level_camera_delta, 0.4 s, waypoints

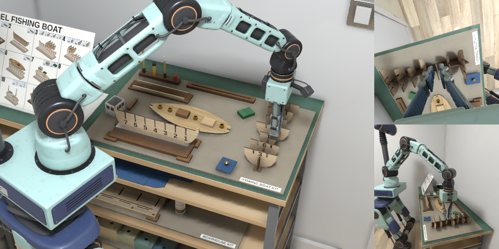R 261 1114 1334, 1 100 0, -38 1 -92, 16. Camera 2017, 0 64 77, 100 0 0

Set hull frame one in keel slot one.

R501533503500500501500
